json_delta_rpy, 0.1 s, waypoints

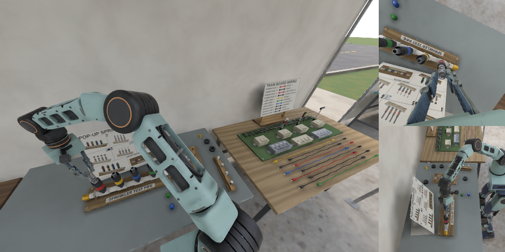R 460 437 241, 0 1 -100, -61 79 1, 28. Base. Camera 1 106 754, 74 -27 -62, -34 -94 0

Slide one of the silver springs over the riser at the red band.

{"arm": {"position": {"x": 0.6, "y": 0.4, "z": -52.4}, "rotation": {"roll": -0.3, "pitch": -0.4, "yaw": -0.5}, "grip": 0.15}, "base": {"forward": -0.4, "left": -0.3, "turn_left": 0.0}}
